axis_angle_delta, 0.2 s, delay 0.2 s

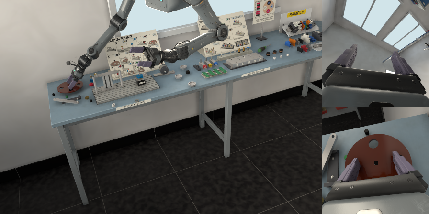R 611 -423 865, 68 -18 -71, -25 -97 1, 89. L 423 290 1241, 96 -6 28, 18 90 -40, 94. Base. Camera 1107 1582 1871, -44 -71 -55, -82 57 -9

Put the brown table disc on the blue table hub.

right position: 2.0 0.7 4.9; rotation: -0.15 -0.98 0.15 1.6; gripper: 8.0
left position: 0.0 0.0 0.0
base: 0.0 0.0 0.0
